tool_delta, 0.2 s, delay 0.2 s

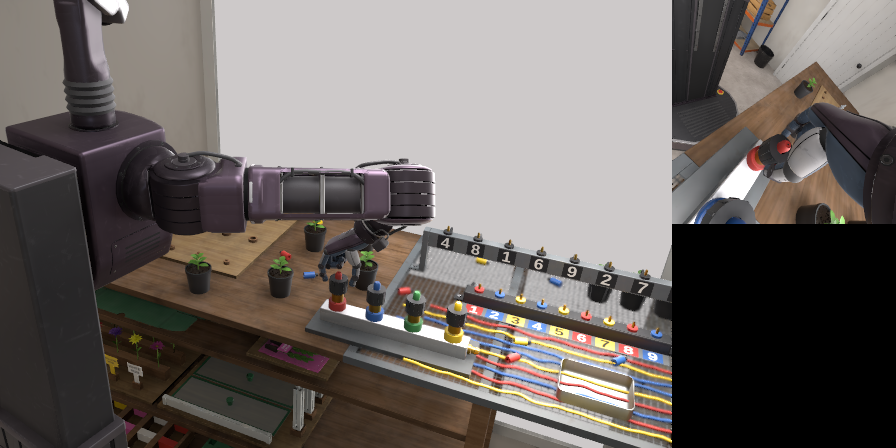R 36 658 1052, 0 100 0, -97 0 25, 29, tips 13 11 105, 13 67 105, 5 37 58, -8 34 51, -18 34 46. Base. Camera 773, 2 45 89, 100 -5 0

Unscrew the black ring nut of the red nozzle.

R501501499500501587501t500500500i500500500m500500504r500500504l501499503 B500500500
